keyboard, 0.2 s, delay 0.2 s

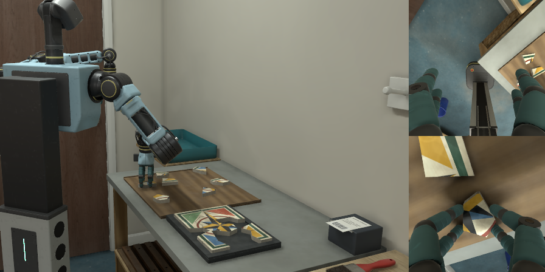R -237 608 1815, -1 100 0, 4 0 -100, 37, tips 19 -27 131, 19 27 131, -19 30 132, -19 -30 131. L -433 309 2074, 0 100 0, 94 0 -34, 112, tips 19 66 131, 19 -66 131, -19 -66 131, -19 66 131. Base. Camera 636, 0 22 98, 100 -2 0

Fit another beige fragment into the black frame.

R> d1 r5 x17 thumb 0 4 -1 index 0 -6 -2 middle 0 -6 -2 ring 0 6 -2
